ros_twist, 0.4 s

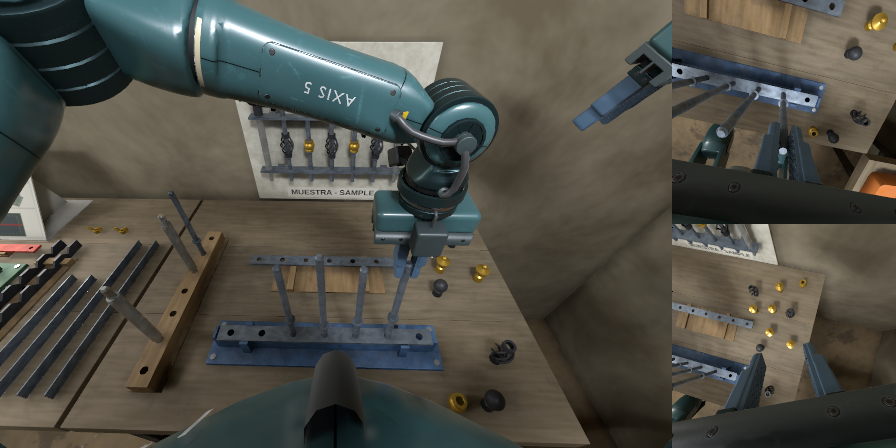R 491 -377 419, 38 18 -91, 42 -91 0, 44. L 341 -101 261, 0 0 -100, -3 -100 0, 11. Base. Head 0 43. Camera 112 0 564, 73 0 -69, 0 -100 0

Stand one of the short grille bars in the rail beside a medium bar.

right_twist: {linear: {x: 0.000, y: 0.000, z: 0.000}, angular: {x: 0.00, y: 0.00, z: 0.00}}
right_gripper: {position: 0.044}
left_twist: {linear: {x: 0.000, y: 0.000, z: -0.023}, angular: {x: 0.00, y: 0.00, z: 0.00}}
left_gripper: {position: 0.000}
cmd_vel: {linear: {x: 0.000, y: 0.000}, angular: {z: 0.000}}
head: {pan: 0.00, tilt: 0.00}
